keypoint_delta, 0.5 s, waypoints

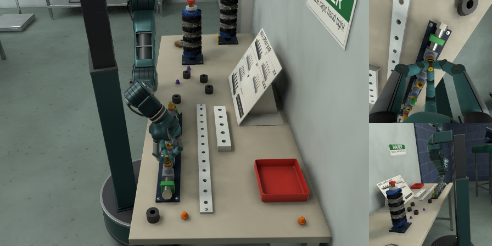R -84 771 899, 0 100 0, -99 0 15, 10, tips 0 -13 152, 12 7 152, -11 7 152. Base. Camera 895, -2 58 81, 100 3 0

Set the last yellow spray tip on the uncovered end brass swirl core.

R500506501491499501510499498t500510495i486492491m513492492 B500500500
